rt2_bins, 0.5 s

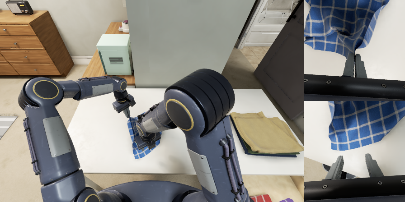R 343 22 899, 5 2 -100, 48 -88 1, 47. L 529 144 907, -11 -10 -99, -67 74 0, 2. Base. Head 0 49. Camera 52 2 1577, 66 0 -75, 0 -100 0

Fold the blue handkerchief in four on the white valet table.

0 123 165 91 123 137 96 172 128 128 128 128 128 128 255 128 128 128 128 128
